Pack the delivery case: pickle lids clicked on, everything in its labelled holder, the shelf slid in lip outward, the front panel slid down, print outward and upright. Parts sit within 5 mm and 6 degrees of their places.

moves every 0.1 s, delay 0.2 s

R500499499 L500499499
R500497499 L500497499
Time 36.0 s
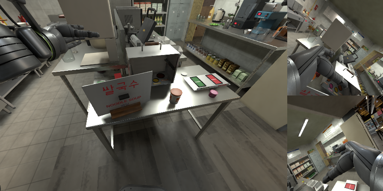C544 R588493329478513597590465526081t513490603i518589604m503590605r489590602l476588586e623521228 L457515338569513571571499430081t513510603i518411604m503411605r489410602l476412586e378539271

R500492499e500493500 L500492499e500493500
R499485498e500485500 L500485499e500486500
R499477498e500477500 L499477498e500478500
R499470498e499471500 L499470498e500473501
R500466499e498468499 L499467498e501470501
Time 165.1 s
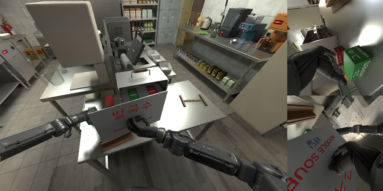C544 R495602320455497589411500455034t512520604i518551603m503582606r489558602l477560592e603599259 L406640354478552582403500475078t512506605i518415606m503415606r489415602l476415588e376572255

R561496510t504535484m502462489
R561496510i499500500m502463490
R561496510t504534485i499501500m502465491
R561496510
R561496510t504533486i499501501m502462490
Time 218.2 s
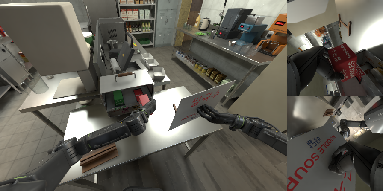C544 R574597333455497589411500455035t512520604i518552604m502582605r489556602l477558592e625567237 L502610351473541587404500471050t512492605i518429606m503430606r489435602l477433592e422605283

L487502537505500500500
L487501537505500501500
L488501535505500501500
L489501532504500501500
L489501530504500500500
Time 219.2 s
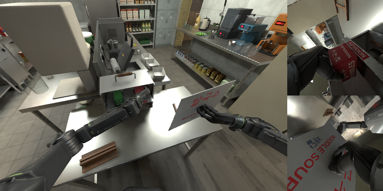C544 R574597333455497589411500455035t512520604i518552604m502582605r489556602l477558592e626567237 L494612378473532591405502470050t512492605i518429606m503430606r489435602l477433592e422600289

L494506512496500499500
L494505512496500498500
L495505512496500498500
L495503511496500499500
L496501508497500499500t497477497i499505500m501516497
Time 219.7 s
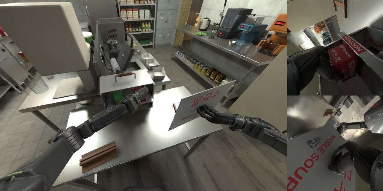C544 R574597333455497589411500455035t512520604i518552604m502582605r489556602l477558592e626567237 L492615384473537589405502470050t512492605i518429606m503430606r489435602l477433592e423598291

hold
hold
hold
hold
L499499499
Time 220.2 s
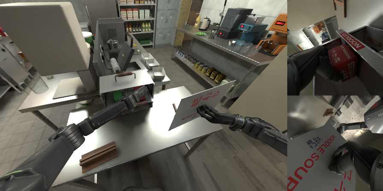C544 R574597333455497589411500455035t512520604i518552604m502582605r489556602l477558592e626567237 L491616386473540588405502470050t511492605i517430606m505430606r489435602l478433592e424597293

L499502499t500477497l498500500
L499504500
L499505500499500500500
L499504499
L499502498
hold
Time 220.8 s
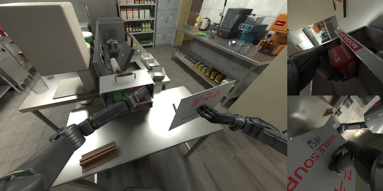C544 R574597333455497589411500455035t512520604i518552604m502582605r489556602l477558592e626567237 L491618386473540588405502470050t511492605i517430606m505430606r489435602l476433592e424597292

hold
L499500499t500483498i500504500m500512498l501500500
Lt500494500i500501500m500504500l501500500
Lt500501500i500499500m500499500r500499500l500499500
Lt500501500i500498500r500498500l499498500
Lt500501500i500498500m500498500r500497500l499497500
Lt499501500i500497500m500497500r500497500l500497500
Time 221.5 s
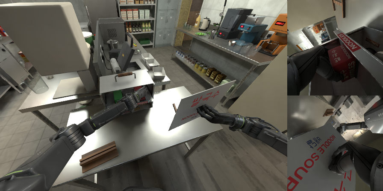C544 R574597333455497589411500455035t512520604i518552604m502582605r489556602l477558592e626567237 L491618387473540588405502470053t512495605i517429606m504429606r489434602l477433592e424597293

Lt500505500i500494500m500493500r500493500l500494500
Lt500511499i500487499m500488499r500486500l500486496
Lt501510499m499489499r500487500l500487496
Lt501506500i500494500m499493499r500490500
Lr500494500
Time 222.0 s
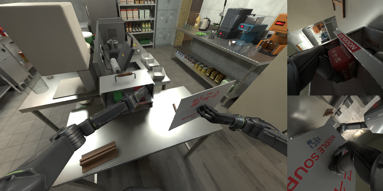C544 R574597333455497589411500455035t512520604i518552604m502582605r489556602l477558592e626567237 L491618387473540588405502470070t511502604i517419605m505420606r489423602l476421590e424597292

hold
L499498497e499497502
L502494490
L504489481t501494501i500502500m500502500r500505500l500504502
L507485474t501486502i500506501m500504500r500502500l500501501
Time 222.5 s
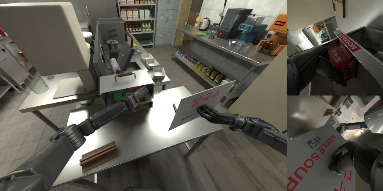C544 R574597333455497589411500455035t512520604i518552604m502582605r489556602l477558592e626567237 L491618386473540588405501470079t512507604i517415606m504415605r489415602l476416588e424597293

L507484470t500501500i500500499m499500500r500499500l500499500
L507485471t500505499i500498499m500499500
L506486475
L504490483
hold
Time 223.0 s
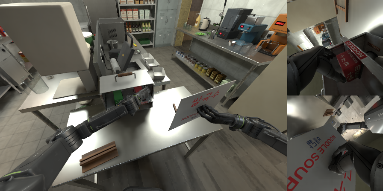C544 R574597333455497589411500455035t512520604i518552604m502582605r489556602l477558592e626567237 L494613376474540588404502470075t512504605i517417605m503416605r489415602l476416588e421598290

hold
hold
hold
L494499487496500499500
L488500474492501498500
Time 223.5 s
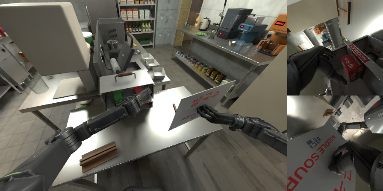C544 R574597333455497589411500455035t512520604i518552604m502582605r489556602l477558592e626567237 L495611373473540588405501470077t512506605i517416605m504416605r489415602l476415588e421598290

L481509462485504497500
L475521457480507496500
L471535460477510495500
L469543468478511496500
L472540480483509496500
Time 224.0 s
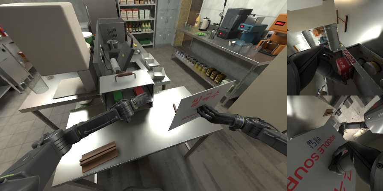C544 R574597333455497589411500455035t512520604i518552604m502582605r489556602l477558592e626567237 L488617361481557580403500476077t513506605i517416605m504416605r489415602l476415588e409596285

L476532493488506498500
L482520505493504499500
L487510513
L490503517
L492501517
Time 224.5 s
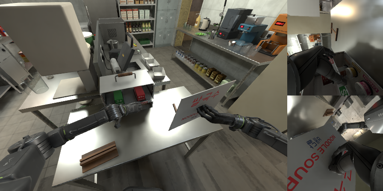C544 R575597333455497589411500455035t512520604i518552604m502582605r489556602l477558592e626567237 L480629358489570570401500485077t513506605i517416605m504416605r489415602l476415588e401592282

L493499516
L493499516
L494499517r500501500
L494499516t499499500
L494499516r500501500
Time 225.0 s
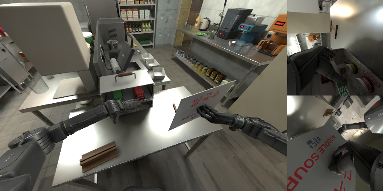C544 R575598333455497589411500455035t512520604i518552604m502582605r489556602l477558592e626567237 L478630365490571570401500486078t513506604i517416605m504416605r489415602l476415588e402589285

L494499515
L494500516
L494500515
L495500511
hold
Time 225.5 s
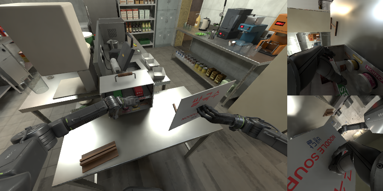C544 R575597333455497589411500455035t512520604i518552604m502582605r489556602l477558592e626567237 L476630371490571570401500486077t513506604i517416605m504416605r490415602l476415588e404587288

hold
hold
hold
hold
L502499490
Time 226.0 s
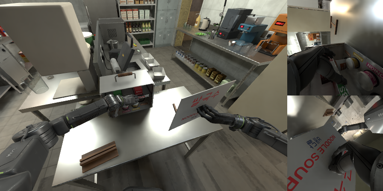C544 R575597333455497589411500455035t512520604i518552604m502582605r489556602l477558592e626567237 L475630373489571570401500485077t513505605i517416605m504416605r490415602l476415588e404586289

L505499481500500499500
L507499472
L508498469
L508499471
L507500476
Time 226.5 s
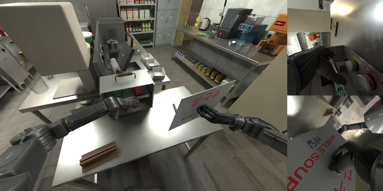C544 R575597333455497589411500455035t512520604i518552604m502582605r489556602l477558592e626567237 L477630366490571570401500485077t512505605i517416605m504416605r490415602l476415588e402589285

L504500484
hold
hold
hold
hold
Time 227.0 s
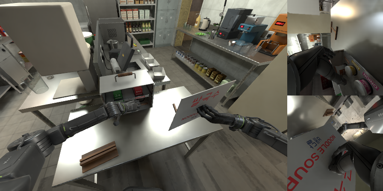C544 R575598333455497589411500455035t512520604i518552604m502582605r489556602l477558592e626567237 L479630360490571570401500485077t512505605i517416605m504416605r490415602l476415588e401591283

L491501489
L481503479
L469504466500499500500
L461506457
L456506450
L454507447
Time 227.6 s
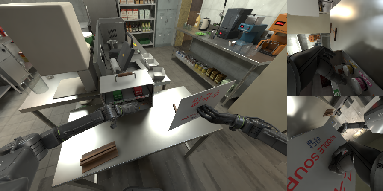C544 R575598333455497589411500455035t512520604i518552604m502582605r489556602l477558592e626567237 L473631353489571570401500485077t512505605i517416605m504416605r490415602l476415588e393590275

L454506449500499500500
L457505452
L464503461
L472501470
L483501482
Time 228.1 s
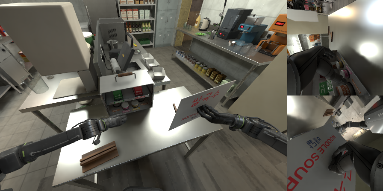C544 R575597333455497589411500455035t512520604i518552604m502582605r489556602l477558592e626567237 L456633334489571570401501483077t512505605i517416605m504416605r490415602l476415588e379580257

L491500490
hold
hold
hold
hold
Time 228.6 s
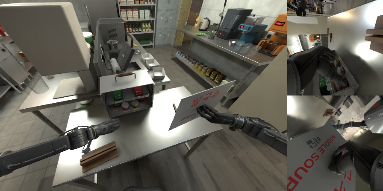C544 R575597333455497589411500455035t512520604i518552604m502582605r489556602l477558592e626567237 L450634328489571570401500484077t512505605i517416605m504416605r490415602l476415588e376576253

R495488506
R490478515501499500500
R483468523
R477464527
R471462528501499500500
R466462528
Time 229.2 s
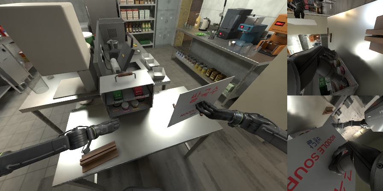C544 R571591338455497589411500455035t512520604i518552604m502582605r489556602l477558592e625569241 L450634328488571570401500483077t512505605i517416605m504416605r490415602l476415588e376576253

R462464526
R459465524
R456468522
R454469521
R452471519501501501500
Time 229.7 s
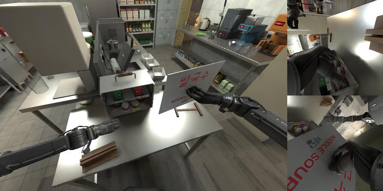C544 R557577349454497589411501454035t512520604i518552604m502582605r489556602l477558592e621573253 L450634328488571570401500483077t512505605i517416605m504416605r490415602l476415588e376576252

R451473518
R449475516501502500500
R448476514
R447477513500502500500
R447479512
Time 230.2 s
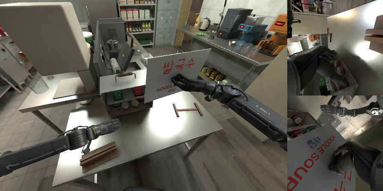C544 R538567358455496589411501455035t512520604i518552604m502582605r489556602l477558592e615573267 L450634328488571570401500483077t512505605i517416605m504416605r490415602l476415588e376576252

R446481511500502501500
R445483510500502500500
R444485510500503500500
R443488509500503500500
R443492508500504500500
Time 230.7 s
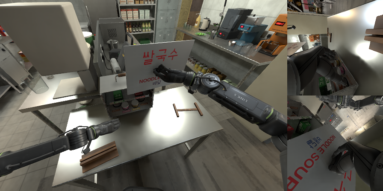C544 R517560363458496591409500458035t512520604i518552604m502582605r489556602l477558592e607565282 L450634328488571570401500483077t512505605i517416605m504416605r490415602l476415588e376576252

R443496508500504500500
R443501507500505500500
R444506507500505500500
R448512507500506500500
R455516507500505499500
